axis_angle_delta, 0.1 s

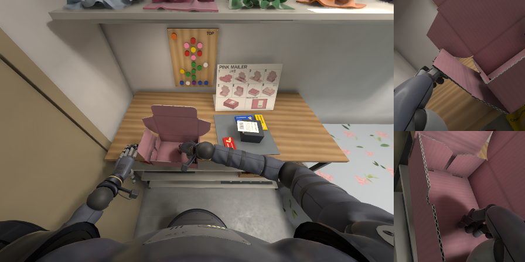R 441 53 797, 2 1 -100, 69 72 2, 81, tips 15 -1 125, 21 95 126, 4 95 125, -12 96 122, -28 97 106. L 391 291 835, 46 -5 -88, -88 9 -47, 96, tips 15 36 106, 22 -130 107, 4 -131 108, -12 -131 104, -31 -125 83. Base. Head 0 53. Camera 124 0 1450, 61 0 -79, 0 -100 0

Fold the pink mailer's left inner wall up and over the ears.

right position: -0.1 -0.2 -0.6; rotation: -0.43 0.82 -0.38 0.2; gripper: 8.1; thumb: 0.0 0.0 0.0; index: 0.0 0.0 0.0; middle: 0.0 0.0 0.0; ring: 0.0 0.0 0.0; little: 0.0 0.0 0.0
left position: 0.0 0.1 -0.1; rotation: 0.99 0.14 -0.08 0.1; thumb: 0.0 0.0 0.0; index: 0.0 0.0 0.1; middle: 0.0 0.1 0.0; ring: 0.0 0.0 0.0; little: 0.0 0.0 -0.1
base: 0.0 0.0 0.0
